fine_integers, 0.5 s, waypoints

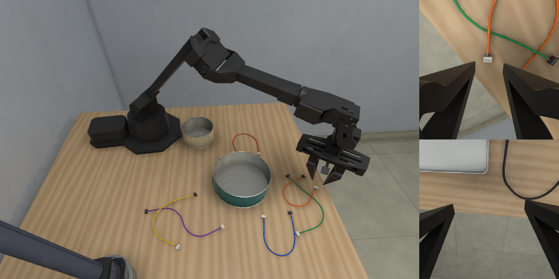R 395 -471 197, -3 -5 -100, -5 100 -5, 66. L 513 166 52, 2 -1 -100, -74 67 -2, 26. Camera 193 -163 564, 8 70 -70, 99 -13 -2
39468,-47102,19693,775,-31071,788,6600,51289,16626,5155,-12657,28547,-238,2599

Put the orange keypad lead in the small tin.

39470,-47092,19696,775,-31071,782,6600,51712,16398,4424,-12676,28444,-453,2623
